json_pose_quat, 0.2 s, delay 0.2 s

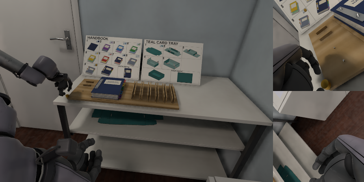R 273 -207 183, 37 90 -23, 26 -34 -91, 16, tips 15 31 124, 22 62 125, 5 62 125, -12 63 122, -31 63 109. L 117 350 36, 0 0 -100, -29 -96 0, 15, tips 15 -24 108, 23 -66 110, 5 -44 74, -11 -40 65, -27 -37 59. Base. Camera 297 -485 491, 23 85 -48, 97 -23 5
{"right": {"position": [0.273, -0.207, 0.183], "rotation": [0.576, -0.784, 0.005, -0.232], "gripper": 0.016, "thumb": [0.015, 0.031, 0.124], "index": [0.022, 0.062, 0.125], "middle": [0.005, 0.062, 0.125], "ring": [-0.012, 0.063, 0.122], "little": [-0.031, 0.063, 0.109]}, "left": {"position": [0.117, 0.350, 0.036], "rotation": [0.001, 0.989, -0.147, -0.001], "gripper": 0.015, "thumb": [0.015, -0.024, 0.108], "index": [0.023, -0.066, 0.110], "middle": [0.005, -0.044, 0.074], "ring": [-0.011, -0.040, 0.065], "little": [-0.027, -0.037, 0.059]}, "base": [0.000, 0.000, 0.000]}

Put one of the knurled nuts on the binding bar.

{"right": {"thumb": [0.016, 0.031, 0.124], "index": [0.022, 0.063, 0.125], "middle": [0.005, 0.062, 0.126]}, "left": {"position": [0.119, 0.351, 0.012], "rotation": [0.001, 0.989, -0.148, -0.001], "thumb": [0.015, -0.025, 0.108], "index": [0.023, -0.068, 0.110], "middle": [0.005, -0.044, 0.075], "ring": [-0.011, -0.040, 0.067], "little": [-0.027, -0.037, 0.060]}}
